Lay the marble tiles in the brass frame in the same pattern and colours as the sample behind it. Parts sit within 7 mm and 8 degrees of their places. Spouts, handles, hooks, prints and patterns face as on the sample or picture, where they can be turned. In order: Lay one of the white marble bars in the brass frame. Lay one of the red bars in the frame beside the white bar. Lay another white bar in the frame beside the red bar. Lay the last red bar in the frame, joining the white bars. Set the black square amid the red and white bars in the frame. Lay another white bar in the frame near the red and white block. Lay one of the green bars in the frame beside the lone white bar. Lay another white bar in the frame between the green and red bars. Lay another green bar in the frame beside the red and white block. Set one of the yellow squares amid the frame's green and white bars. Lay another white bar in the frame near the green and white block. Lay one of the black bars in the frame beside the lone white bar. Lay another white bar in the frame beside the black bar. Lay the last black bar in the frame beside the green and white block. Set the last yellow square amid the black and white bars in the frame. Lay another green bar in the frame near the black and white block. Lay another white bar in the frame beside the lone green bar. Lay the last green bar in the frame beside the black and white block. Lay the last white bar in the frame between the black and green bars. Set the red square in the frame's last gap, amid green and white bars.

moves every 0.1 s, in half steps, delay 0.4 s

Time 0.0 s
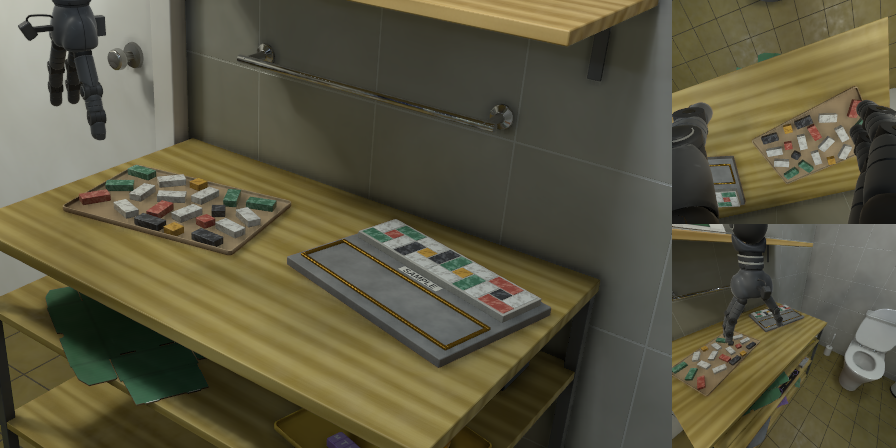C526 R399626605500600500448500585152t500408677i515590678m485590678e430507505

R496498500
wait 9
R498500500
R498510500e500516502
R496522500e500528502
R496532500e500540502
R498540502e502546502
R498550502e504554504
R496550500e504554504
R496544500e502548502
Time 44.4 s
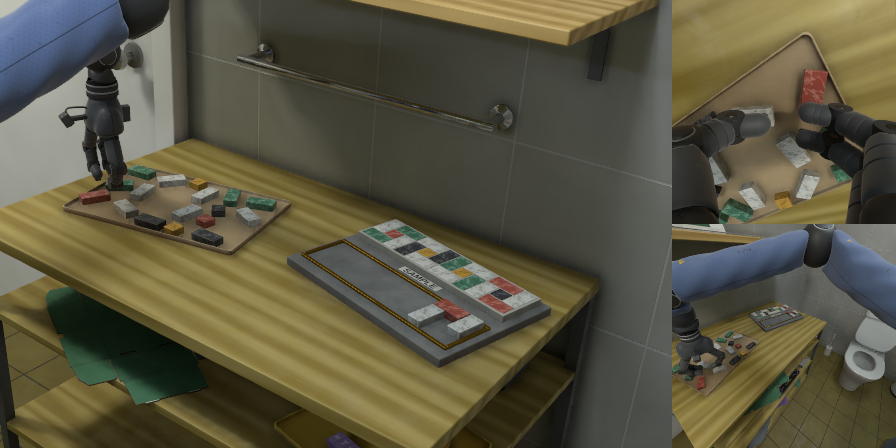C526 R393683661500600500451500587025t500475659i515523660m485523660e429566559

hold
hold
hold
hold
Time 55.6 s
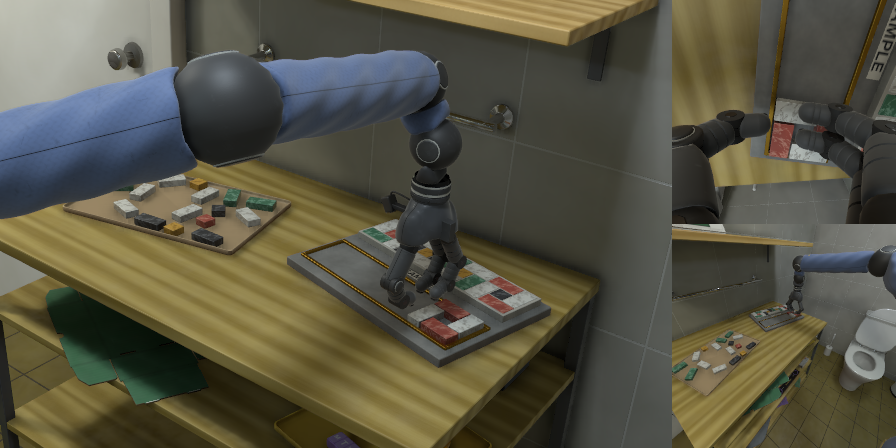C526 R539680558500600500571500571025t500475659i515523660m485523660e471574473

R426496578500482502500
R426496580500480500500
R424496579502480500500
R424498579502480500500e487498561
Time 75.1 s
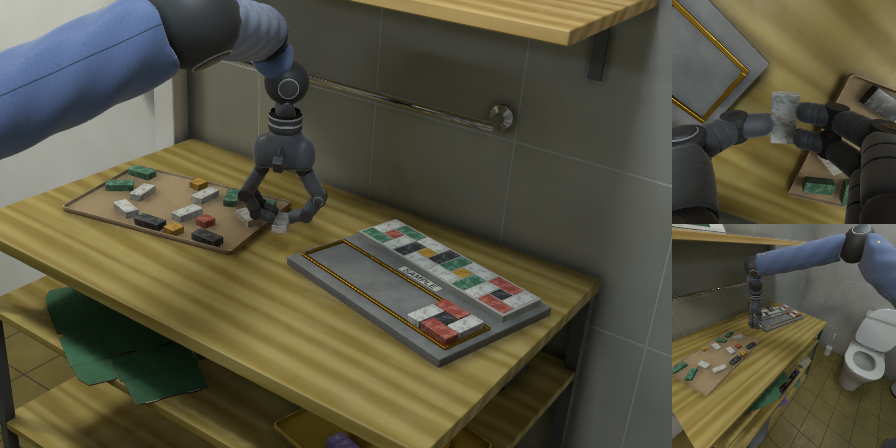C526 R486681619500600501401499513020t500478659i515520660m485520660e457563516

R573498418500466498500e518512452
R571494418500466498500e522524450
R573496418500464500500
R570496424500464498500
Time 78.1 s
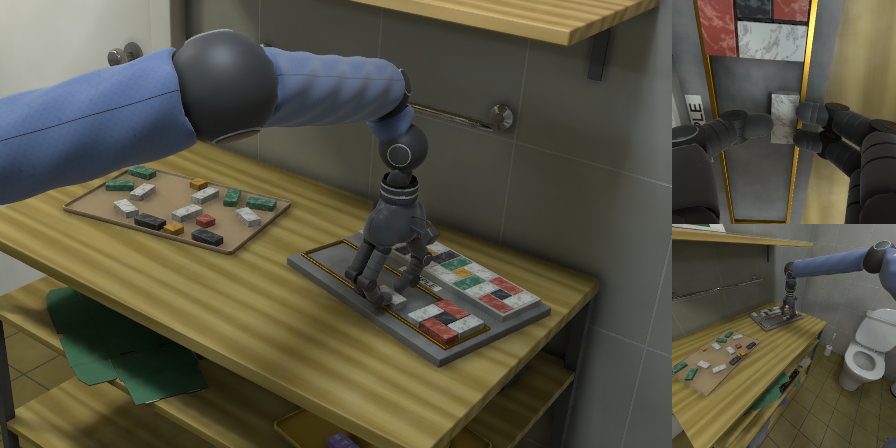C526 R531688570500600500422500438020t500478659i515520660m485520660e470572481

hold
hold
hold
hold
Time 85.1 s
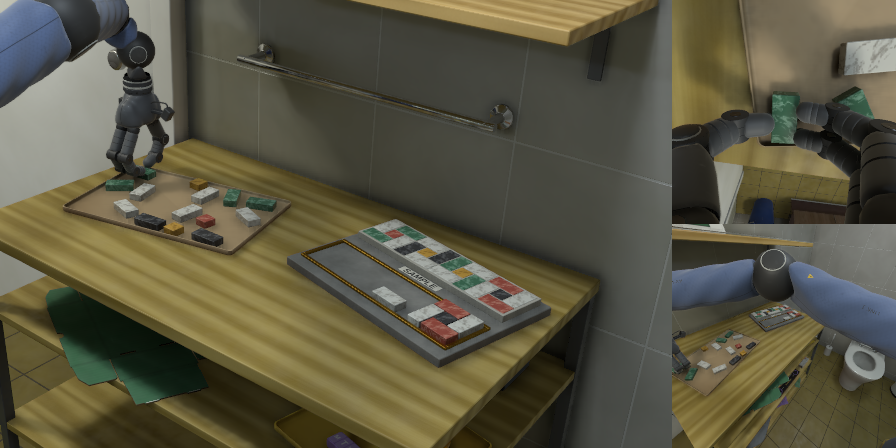C526 R403692698500600500450500413020t500479660i515521661m485521661e397584588

Rt500504499
hold
hold
R498496498
R498494498
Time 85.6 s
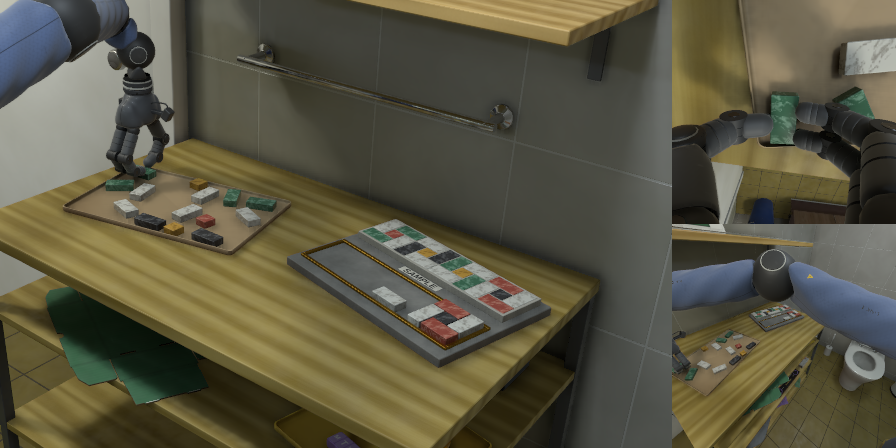C526 R403692698500600500450500413020t500478659i515520660m485520660e397584588

R498488498
R498484498
R498480498
R498478496
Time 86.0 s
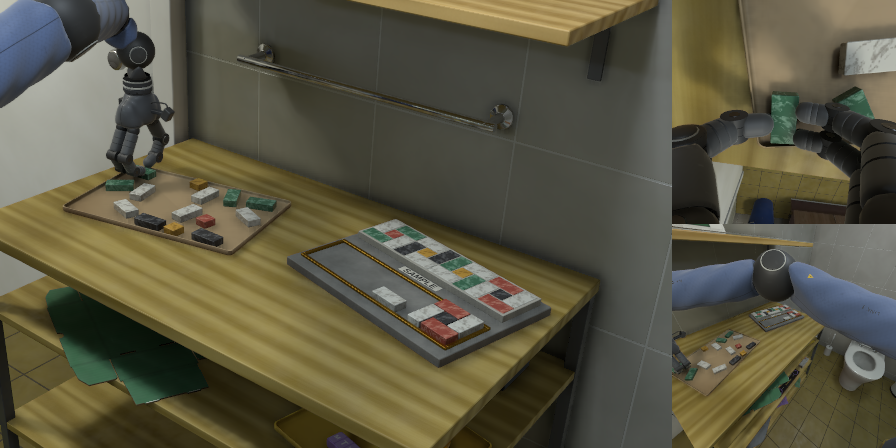C526 R403692698500600500450500413020t500478659i515520660m485521660e397584588

R503474492500504500500
R513474485500510500500
R528474472500518500500
R541476458498524502500
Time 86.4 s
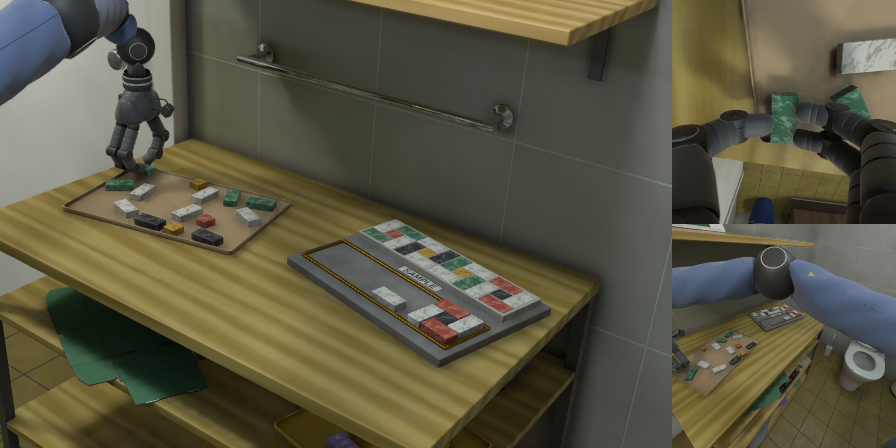C526 R403690698500600500450500413020t500478659i515520660m485521660e397583588

R556478447500528502500e557482463
R565482438500530500500e562470451
R570484430500532500500e566472446
R574488428498532500500
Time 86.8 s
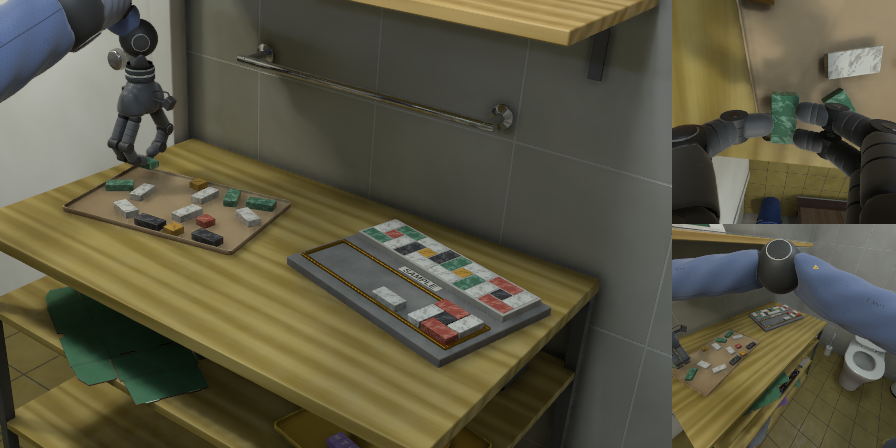C526 R406685696500600500446501416020t500478659i515520660m485521660e402579585

R578492427498532500500
R578498427498532502500
R578500427500532500500
R576498427500532500500e559500439
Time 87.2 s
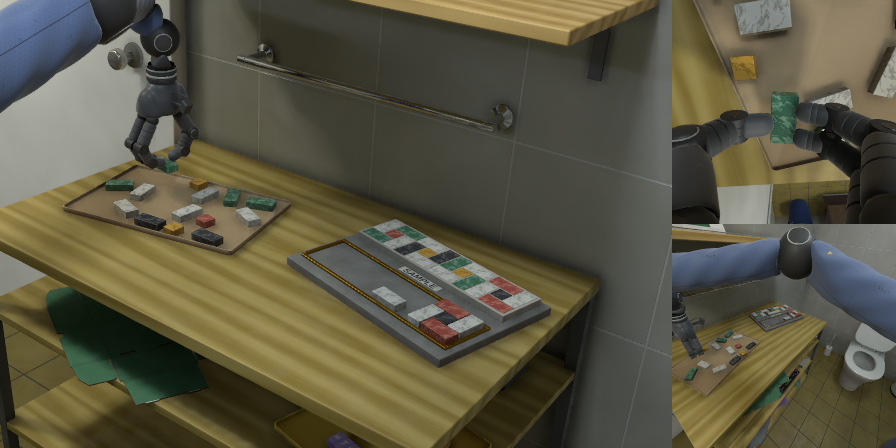C526 R421681683500600500427500432020t500478659i515520660m485521660e416572573

R574496428498530500500e543486444
R576496427498530500500e541488442
R576496427500532500500e545500442
R578498427498532500500e545510440
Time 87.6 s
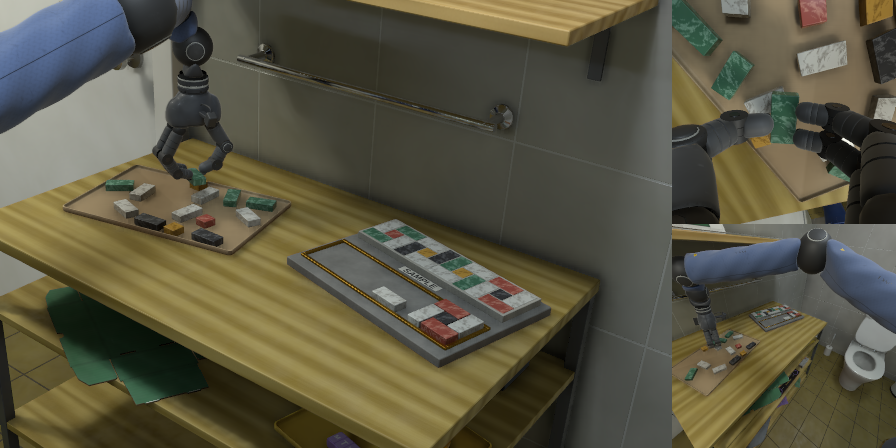C526 R439680667500600501413500451020t500478659i515520660m485521660e433572558

R578496427498532500500e542512446
R576496429498532500500e539512443
R576496429500532500500e537512445
R576496427498532498500
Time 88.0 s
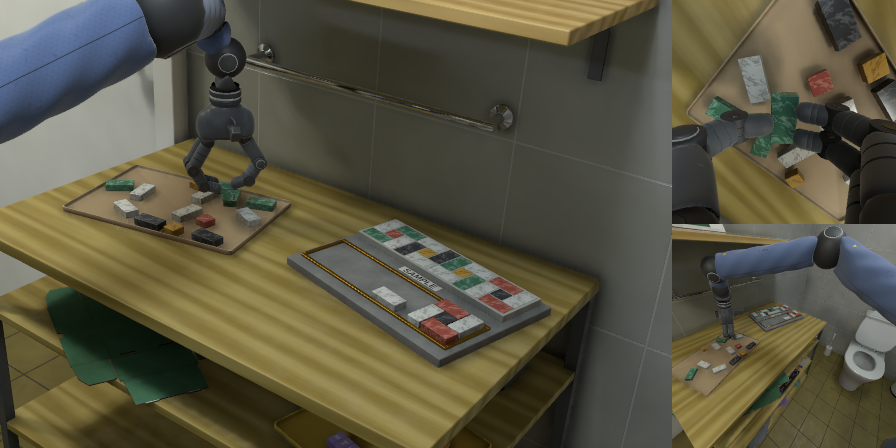C526 R456680651500600501404500473020t500478659i515520660m485521660e444568543

R576496427498532498500
R576498429500530500500
R578498427500530500500
R576496425498532500500e522512454
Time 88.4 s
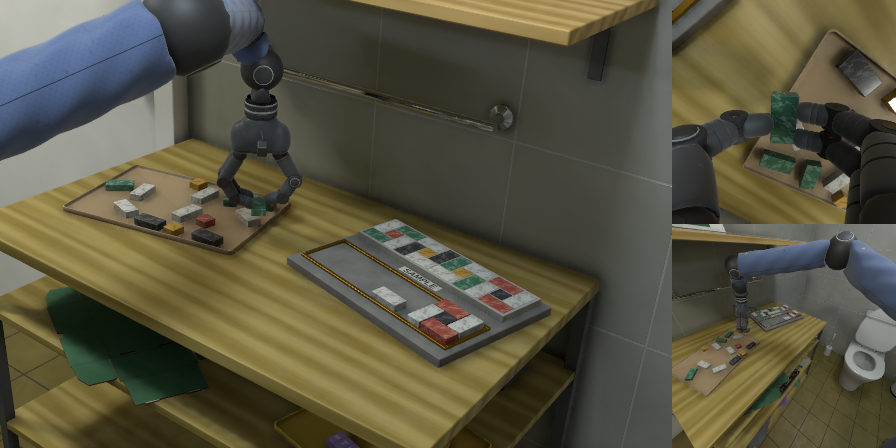C526 R474680636499600501400499498020t500478659i515520660m485521660e454570529

R576496427498532498500e519510458
R576496429500532498500e520514456
R576496429500532500500e519518460
R578496427500532500500e517518462
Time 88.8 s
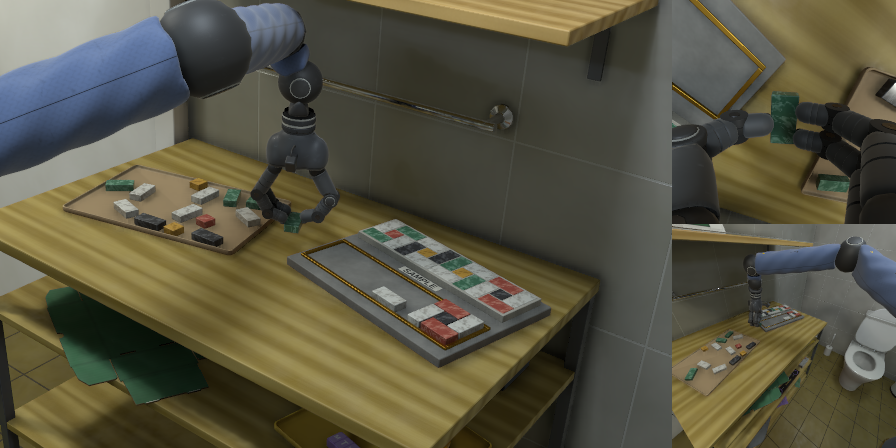C526 R491680620499600501402499521020t500478659i515520660m485521660e461572515

R576496427498532498500
R574496428498532498500
R571496434500532498500
R565498438500530498500
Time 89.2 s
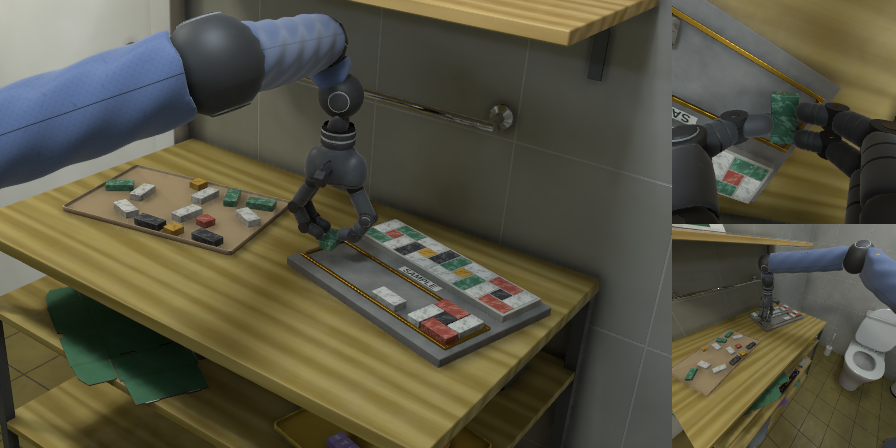C526 R509680605499600501410499544020t500478659i515520660m485521660e466574504

R552500449498528500500
R539504463498524500500e502516500
R524508476500516498500
R513506485500510498500
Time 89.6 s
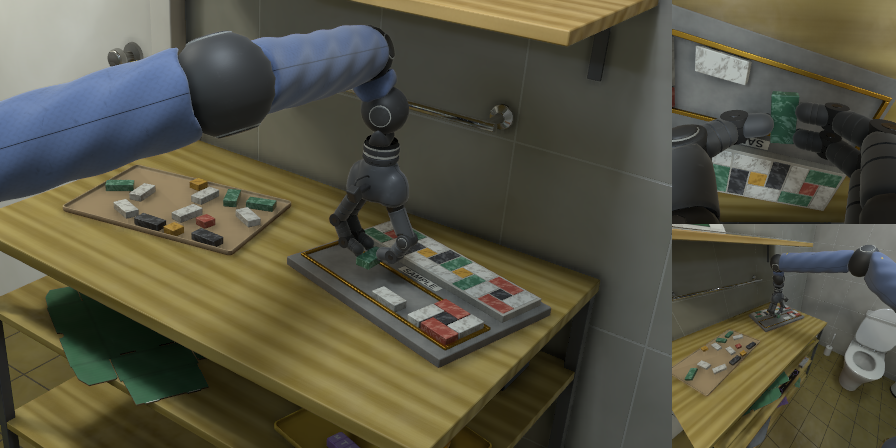C526 R526680589500600501424499565020t500478659i515520660m485521660e469577496

R503502494500506498500
R500498498
hold
hold
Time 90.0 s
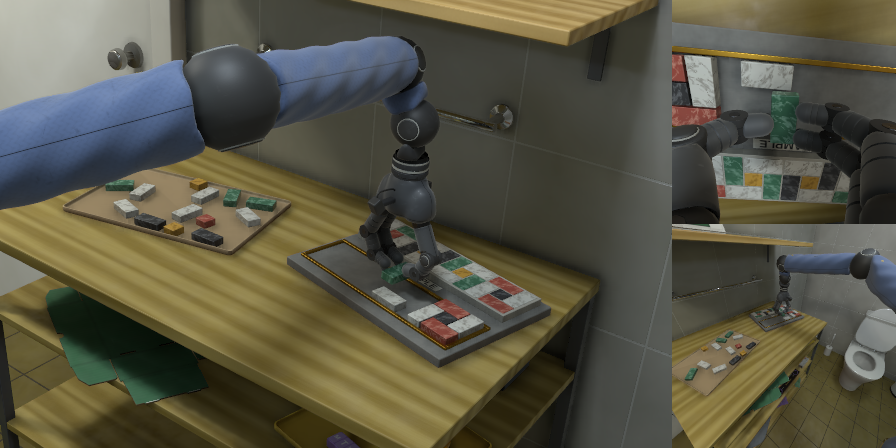C526 R535682580499600500436499577020t500478659i515520660m485521660e470579493

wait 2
R496496502
R496494502
hold
R496496500
hold
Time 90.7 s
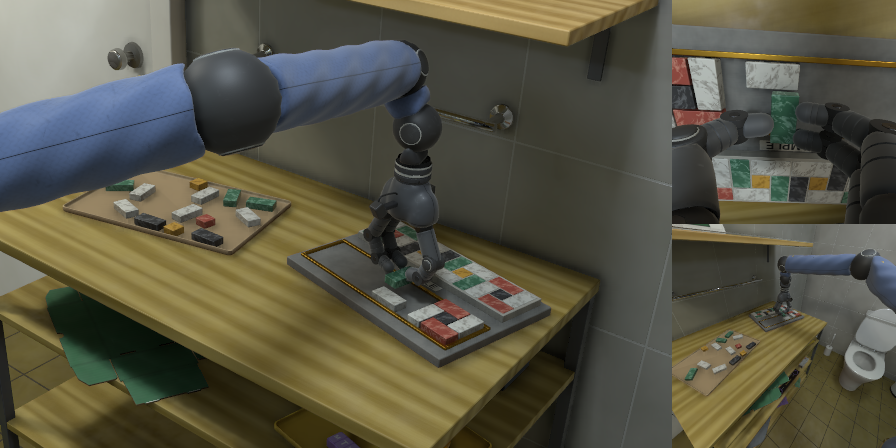C526 R536683580500600500438500579020t500478659i515520660m485521660e470580492

hold
R498504500
R500514500
R500518498
R498518498
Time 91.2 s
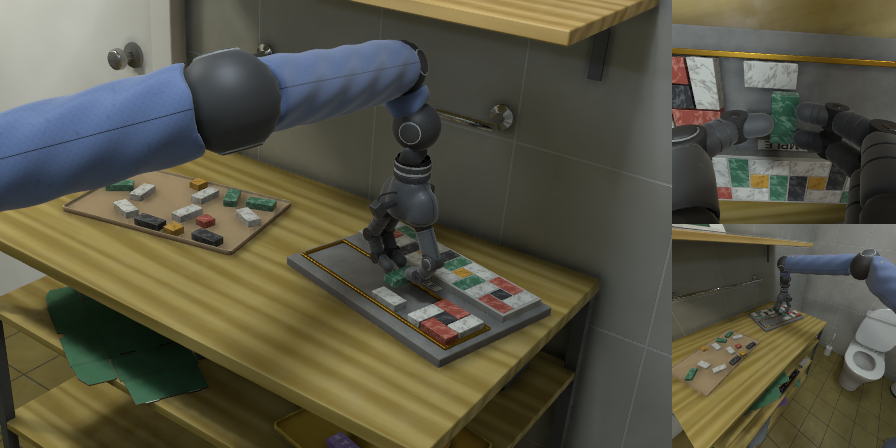C526 R536683580500600500438500579020t500478659i515520660m485521660e470580492

R496512498
R496506500t500503498i500498499
R498500500t500501499i500499500m500499500
Rt500499500i500501500m500501500
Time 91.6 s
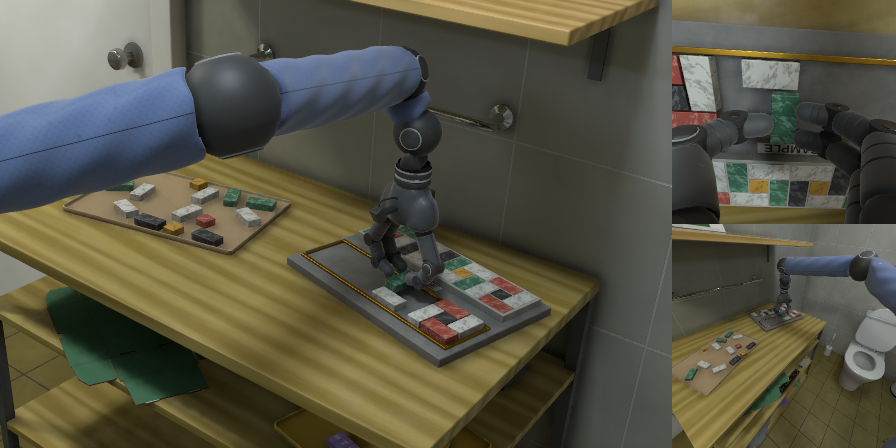C526 R537686580500600500438500579020t500478659i515520660m485521660e471582493

Rt500497500i500502500m500502500
Ri500503500m500503500
Rm500502500
hold
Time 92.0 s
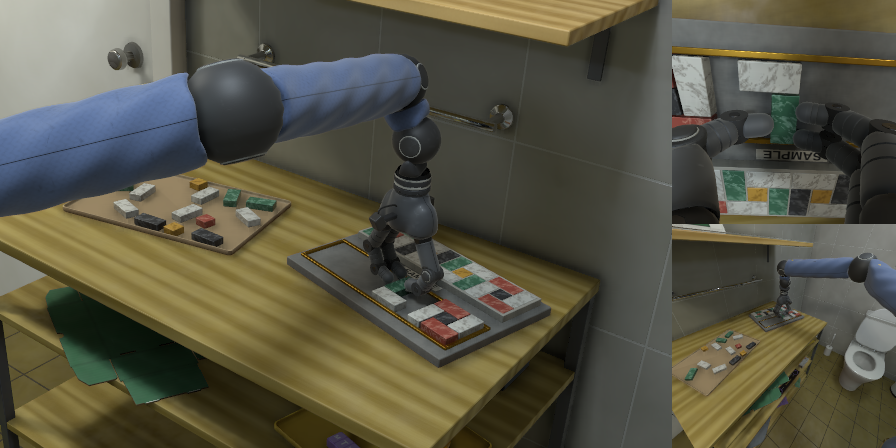C526 R537688580500600500438500579020t500478659i515521660m485521660e471583493

hold
hold
hold
R496488500
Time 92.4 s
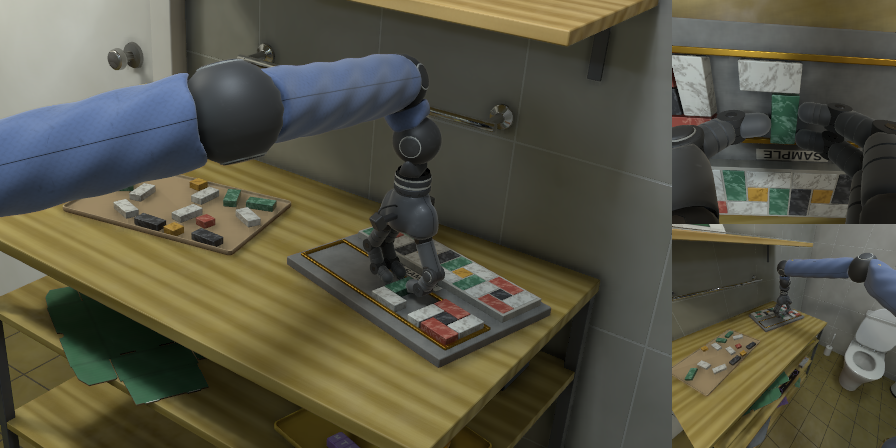C526 R537689580500600500438500579025t500475659i515523661m485523660e471583493

R494480501
R486472505500498500500
R475468514
R458468528500498500500e492480519
R439472541500496500500e486466523
R424480551500496500500e486472527
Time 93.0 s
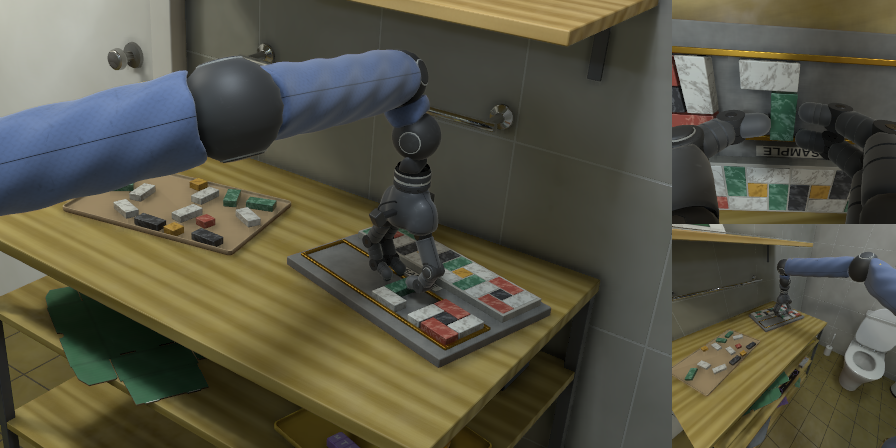C526 R536686580500600500438500578025t500475659i515523661m485523660e471582493

R413488560500496500500e488486529
R409494562500496500500
R409498560500496502500
R407498562500496502500
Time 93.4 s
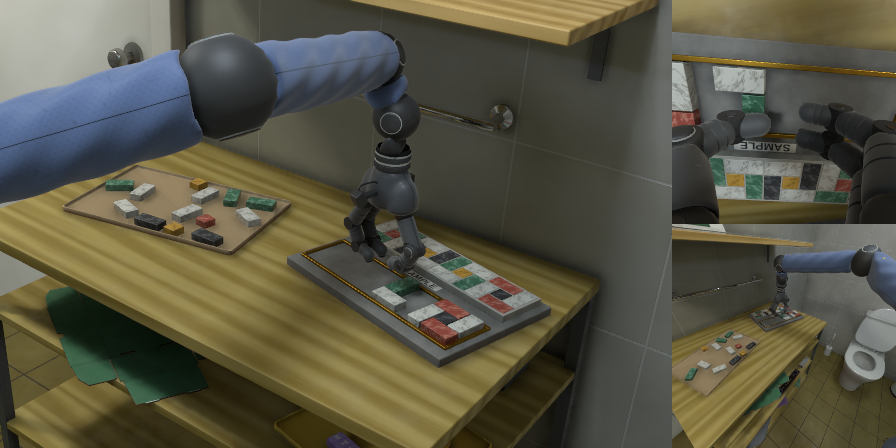C526 R529681586500600500436500577025t500475659i515523661m485523660e469576494

R409496562500496502500e488500543
R409494562500496500500e484494548
R409496562500496500500e476478552
R409496562500494502500e474480554
